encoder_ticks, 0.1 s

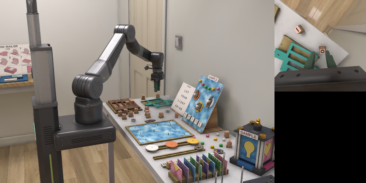R joints -40 64 50 0 67 89, 618 385 66, -1 -1 -100, 75 66 -1, 30. Torso joints 463. Base. Camera -217 -1478 653, 33 90 -28, 94 -35 -1
1591,2771,2612,2048,2814,3060,30,463,0,0,2048

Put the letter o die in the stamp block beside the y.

1593,2787,2595,2048,2810,3047,30,463,0,0,2048
